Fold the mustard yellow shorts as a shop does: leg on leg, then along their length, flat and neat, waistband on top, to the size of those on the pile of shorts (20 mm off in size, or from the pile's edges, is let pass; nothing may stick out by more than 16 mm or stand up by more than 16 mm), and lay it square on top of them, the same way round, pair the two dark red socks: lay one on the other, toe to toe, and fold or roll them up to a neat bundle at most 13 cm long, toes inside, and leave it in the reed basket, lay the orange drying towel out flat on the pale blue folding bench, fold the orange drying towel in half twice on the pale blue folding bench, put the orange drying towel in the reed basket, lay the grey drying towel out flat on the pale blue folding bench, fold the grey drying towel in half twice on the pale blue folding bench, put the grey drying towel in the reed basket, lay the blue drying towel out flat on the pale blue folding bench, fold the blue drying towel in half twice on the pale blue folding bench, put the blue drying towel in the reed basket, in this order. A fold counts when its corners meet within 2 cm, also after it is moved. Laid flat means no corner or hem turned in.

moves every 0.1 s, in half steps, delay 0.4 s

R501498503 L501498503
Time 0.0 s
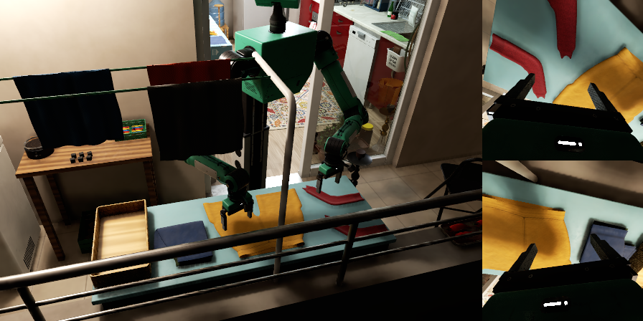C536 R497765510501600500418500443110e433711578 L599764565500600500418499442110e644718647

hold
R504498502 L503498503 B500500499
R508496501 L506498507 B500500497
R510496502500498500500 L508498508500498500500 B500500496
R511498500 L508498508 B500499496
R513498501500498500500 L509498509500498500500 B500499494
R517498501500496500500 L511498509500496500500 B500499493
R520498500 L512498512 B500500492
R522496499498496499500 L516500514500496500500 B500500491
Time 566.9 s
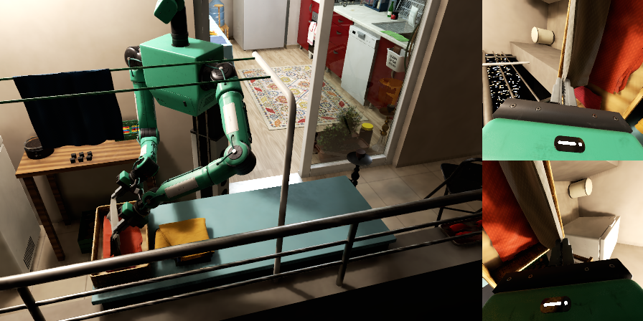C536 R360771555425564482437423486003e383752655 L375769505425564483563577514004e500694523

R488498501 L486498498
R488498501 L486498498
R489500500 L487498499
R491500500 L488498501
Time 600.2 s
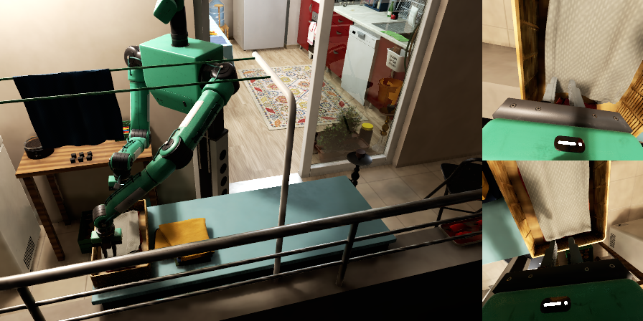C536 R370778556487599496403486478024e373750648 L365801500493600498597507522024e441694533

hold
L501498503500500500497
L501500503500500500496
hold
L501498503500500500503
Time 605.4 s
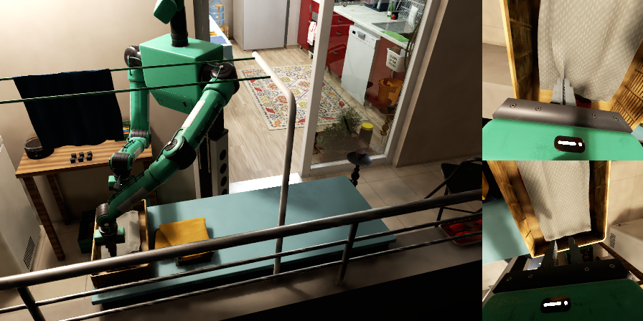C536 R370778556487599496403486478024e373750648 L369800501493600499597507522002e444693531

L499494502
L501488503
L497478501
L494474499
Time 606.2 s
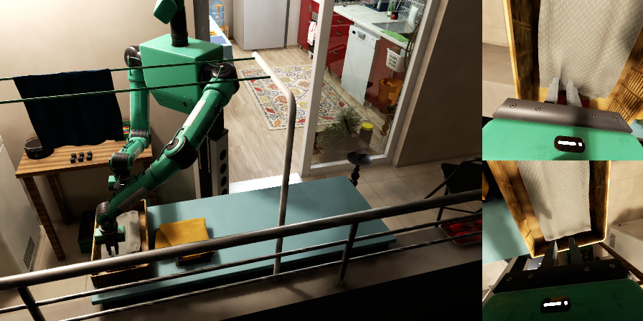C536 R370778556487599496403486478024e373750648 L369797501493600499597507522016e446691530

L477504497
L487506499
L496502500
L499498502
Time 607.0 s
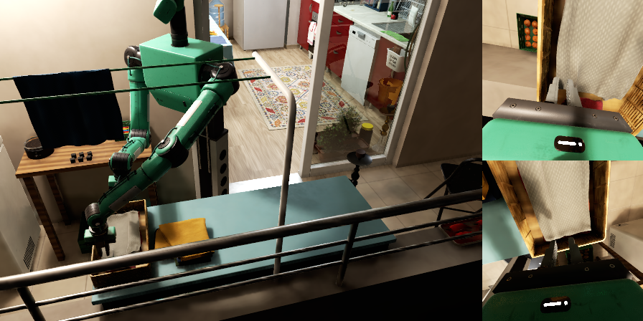C536 R370778556487599496403486478024e373750648 L361797499493600499597507522016e436695536

L503496503
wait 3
R499502502 L501496503
R499510502e499508493 L501494503e498498495
R501518503e499520493 Le503500488
R501524503e499526493 Le506508487
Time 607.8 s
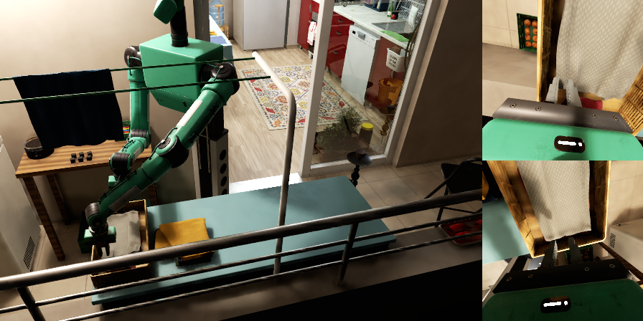C536 R370778556487599496403486478024e373750648 L361797499493600499597507522016e436695536

R501524503e498524495 L502498501e507510490
R501518503e500520496 Le503510493
R501510503e501510494
R499502502500500500500
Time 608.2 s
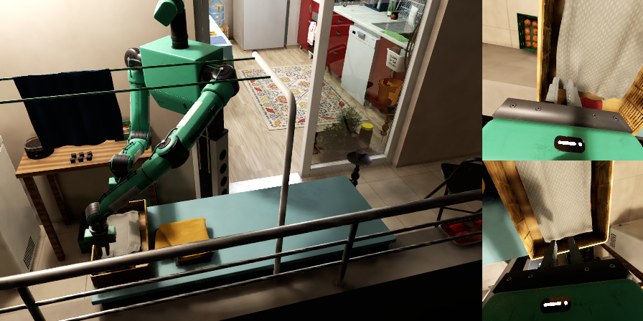C536 R370781556487599496403486478024e373752648 L361797499493600499597507522016e437694534

hold
hold
hold
hold
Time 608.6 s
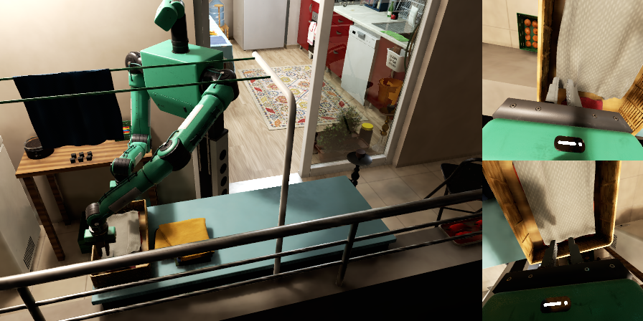C536 R370785556487599496403486478024e374757648 L361797498493600499597507522016e439695532

L501502503499500497500
L501504503500500496497
R501498503 L501508503501500494500
L501510503500500491500
L501510503500498489500
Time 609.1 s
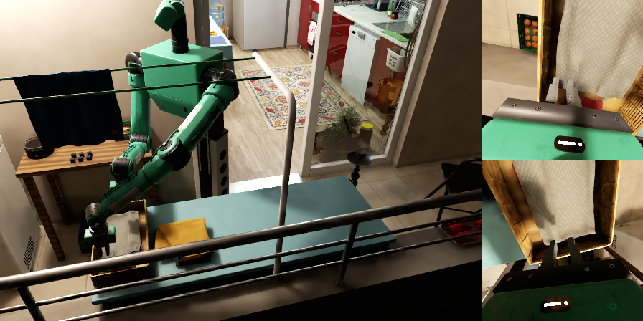C536 R370785556487599496403486478024e373757648 L361797498493600499597507522016e439695532

L501510503501500492500
L501510503500500496500
L503508503
L503506503
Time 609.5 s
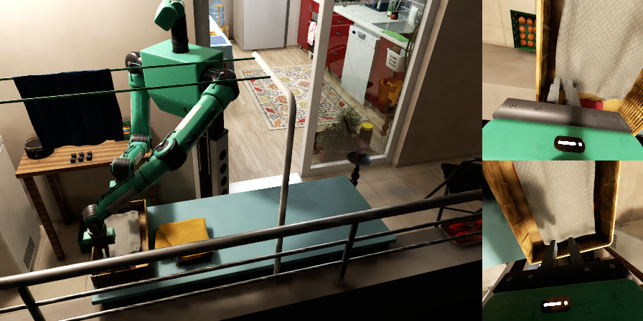C536 R370785556487599496403486478024e373757648 L361799498499600499597501522013e435698535

L503504503
L503502503
hold
hold
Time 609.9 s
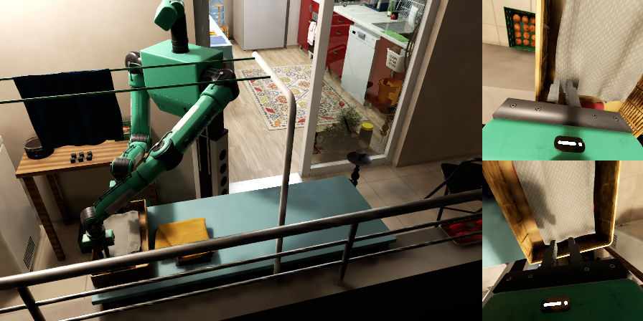C536 R370785556487599496403486478024e373757648 L361802498503600500597498523013e430701540

hold
L501496503500500500500
hold
hold
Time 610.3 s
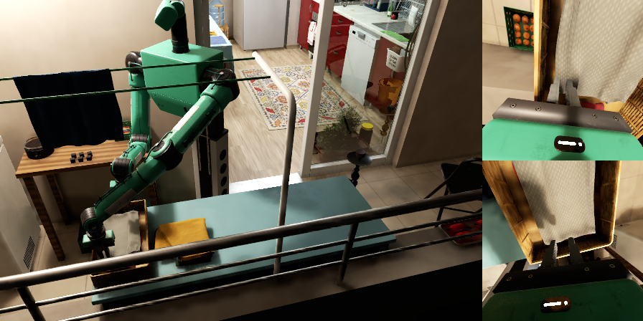C536 R370785556487599496403486478024e373757648 L361803498502600500597498523013e429702541

hold
hold
hold
hold
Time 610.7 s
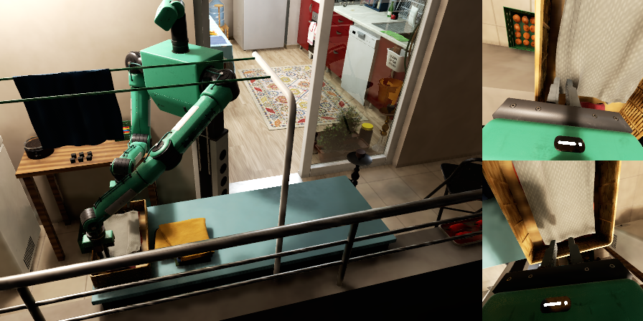C536 R370785556487599496403486478024e373757648 L360803498503600500597498523013e429702542

hold
hold
L503498503
hold
hold
L503498503500500500497
L501498503
L498498504500500500496
hold
L500498504
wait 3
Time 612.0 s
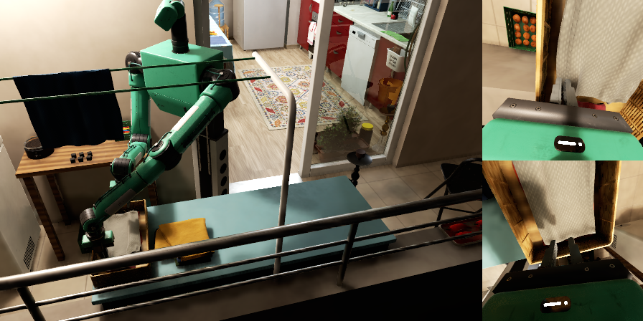C536 R370785556487599496403486478024e373757648 L360803498503600500597497523006e427703543

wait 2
L501498503500500500497
L499498502
hold
L500496504
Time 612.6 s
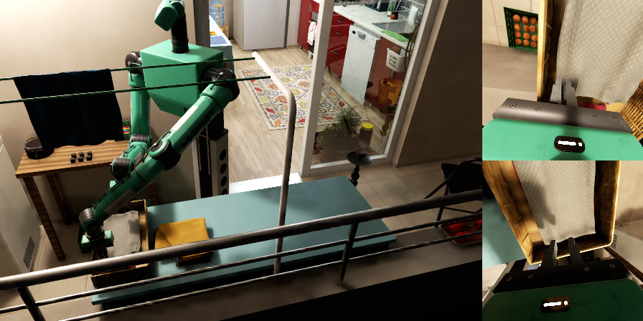C536 R370785556487599496403486478024e373757648 L360803498503600500597497523006e427703544

hold
hold
hold
hold
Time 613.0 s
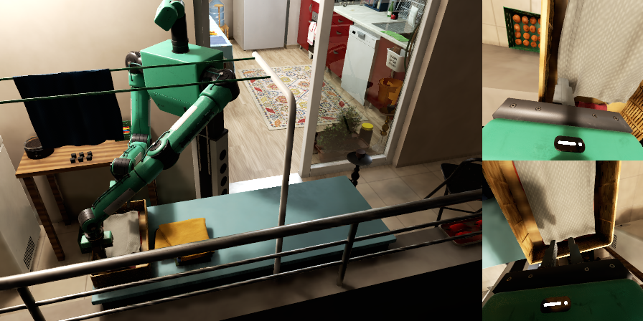C536 R370785556487599496403486478024e373757648 L359803498503600500597497523000e425704546

hold
L503494503499500502507
L503488503499500502509
L504482502
L504478502500500500504
L505474504
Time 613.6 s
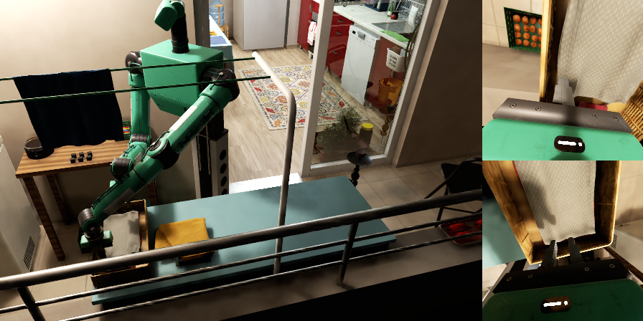C536 R370785556487599496403486478024e373757648 L359803498503600500597497523000e425704546

L511474505500500500504
L516480507
L521486507
L525492509
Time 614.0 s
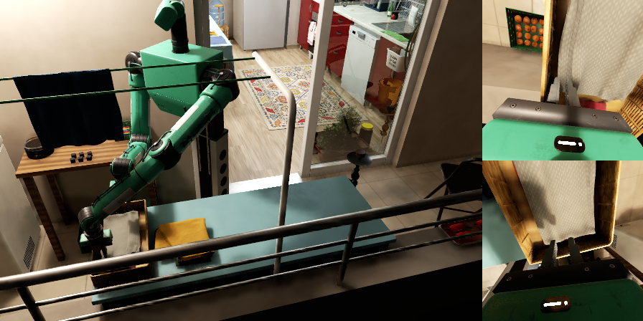C536 R370785556487599496403486478024e373757648 L359800498502600500597498523012e428701542

L523496508
L513498506
L505498504500500500503
hold
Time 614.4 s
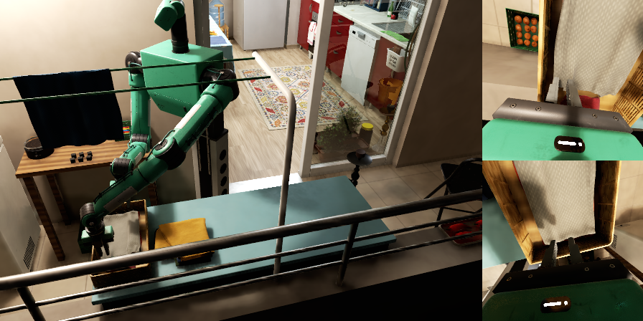C536 R370785556487599496403486478024e373757648 L362796499502600500597498523016e434696535

hold
hold
hold
L505500502
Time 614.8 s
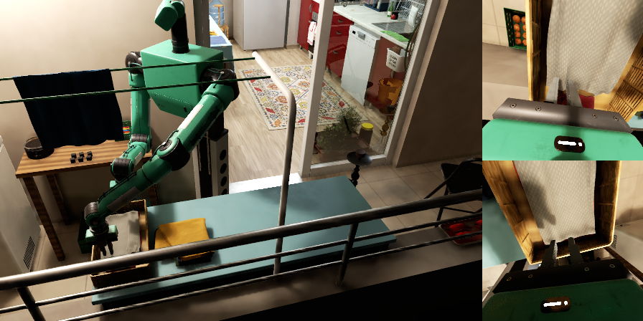C536 R370785556487599496403486478024e373757648 L365796499502600500597498523019e438695532

L507504503500500500496
L508506501499500502500
L510508502
L509512504499500502500
L505514502501500503500
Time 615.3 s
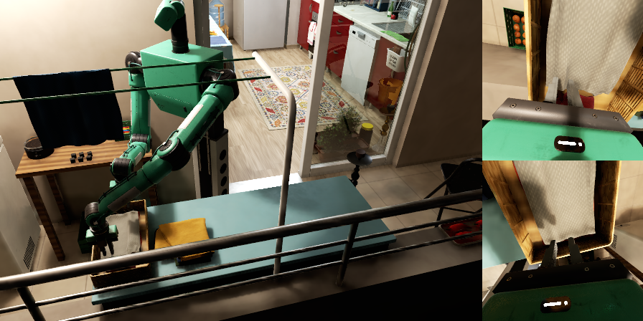C536 R370785556487599496403486478024e373757648 L365797499502600500597498523019e438695532

L502512501
L501512503
L503510503e489506510
L503504503
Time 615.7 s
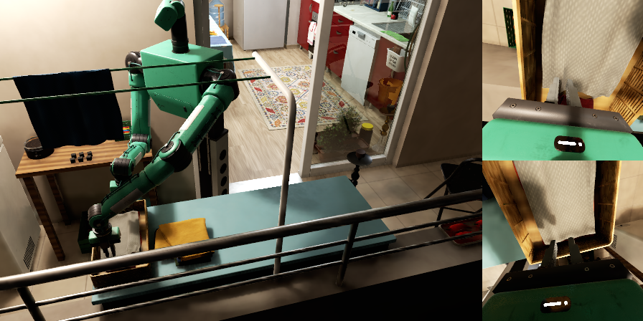C536 R370785556487599496403486478024e373757648 L367799500501600500597499523015e440696532

L501498503497500501497
hold
L501498503500500500500
hold
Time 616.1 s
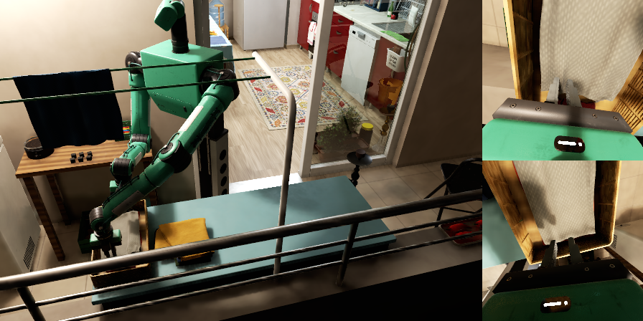C536 R370785556487599496403486478024e373757648 L367802499500600500597500523015e439698533

hold
hold
L501498503
L501498503500500500497
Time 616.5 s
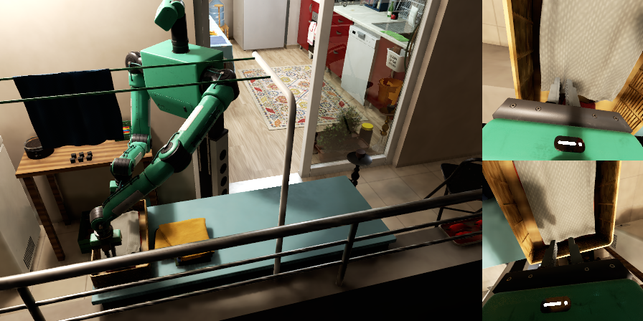C536 R370785556487599496403486478024e373757648 L367802499500600500597500523012e439698533

L499498502
L497498501500500500497
L497498503
L497498501500500500504
hold
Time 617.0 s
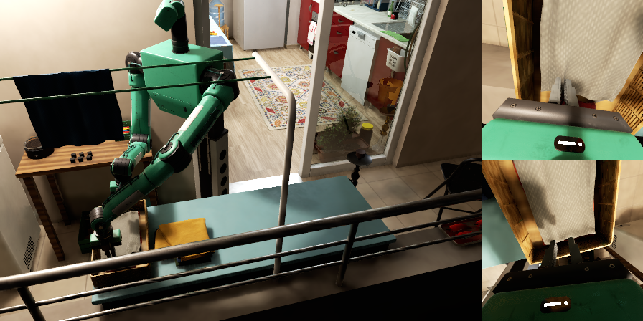C536 R370785556487599496403486478024e373757648 L367802499500600500597500523008e439698533

L499498502
hold
hold
hold
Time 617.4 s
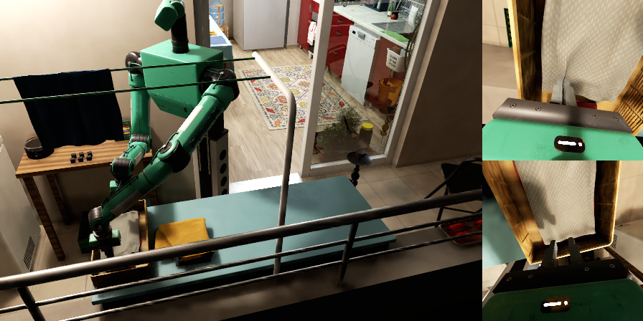C536 R370785556487599496403486478024e373757648 L366802499500600500597500523003e438699534

L501498503498500499506
L499498502
L497498501500500500504
L497498503
L497498503500500500504
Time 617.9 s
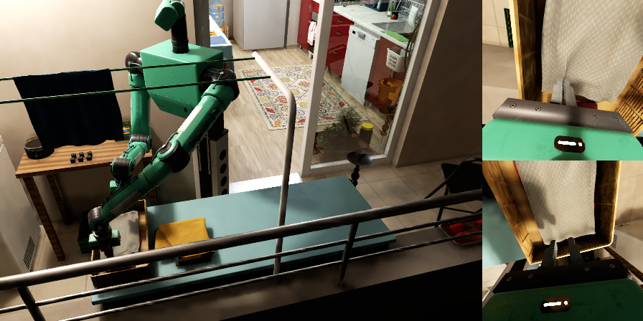C536 R370785556487599496403486478024e373757648 L366803499500600500597500523003e438699534

L495498502
L495498502499500502504
L497498501
L498498499500500500503
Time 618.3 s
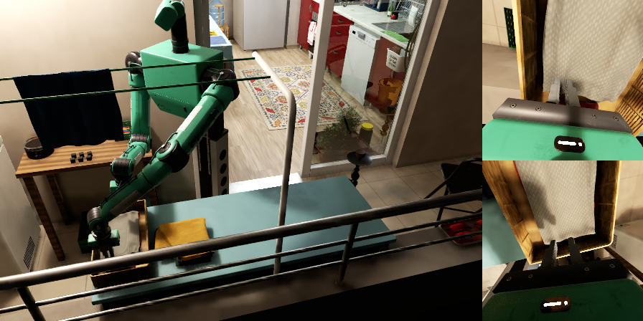C536 R370785556487599496403486478024e373757648 L365803499500600500597500523015e437699535

L497498501
hold
hold
hold
